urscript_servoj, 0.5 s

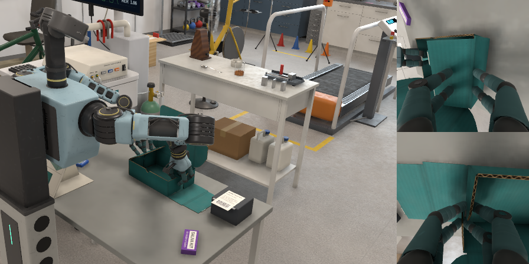R joints 94 53 -123 113 65 -56 -21, 457 -215 49, 24 0 -97, -3 100 0, 0, tips 19 2 128, 19 15 129, -19 5 130, -19 -7 131. L joints 86 37 -109 94 116 -41 -53, 470 22 98, -3 -60 -80, 4 80 -60, 35, tips 19 25 131, 19 -26 131, -19 -25 131, -19 25 131. Torso joints 686. Base. Camera -728 -1196 968, 72 56 -41, 64 -77 7
servoj([1.6322, 0.9178, -2.1409, 1.9746, 1.1264, -0.9759, -0.3711]) # right
rq_move(255) # right
set_thumb([0.019, 0.002, 0.128]) # right
set_index([0.019, 0.015, 0.129]) # right
set_middle([-0.019, 0.005, 0.130]) # right
set_ring([-0.019, -0.007, 0.131]) # right
servoj([1.4948, 0.6422, -1.9030, 1.6344, 2.0181, -0.7204, -0.9218]) # left
rq_move(176) # left
set_thumb([0.019, 0.025, 0.131]) # left
set_index([0.019, -0.026, 0.131]) # left
set_middle([-0.019, -0.025, 0.131]) # left
set_ring([-0.019, 0.025, 0.131]) # left
set_torso([0.686])
set_base([0.000, 0.000, 0.0000])

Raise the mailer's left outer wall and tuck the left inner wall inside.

servoj([1.6197, 0.9044, -2.1453, 1.9544, 1.1262, -0.9686, -0.3750]) # right
set_thumb([0.019, 0.014, 0.120]) # right
set_index([0.019, -0.003, 0.121]) # right
set_middle([-0.019, -0.028, 0.106]) # right
set_ring([-0.019, 0.028, 0.106]) # right
servoj([1.5759, 0.4851, -2.0093, 1.5843, 1.8758, -0.7748, -0.6999]) # left
set_index([0.019, -0.025, 0.131]) # left
set_middle([-0.019, -0.027, 0.131]) # left
set_base([0.000, 0.000, -0.0001])
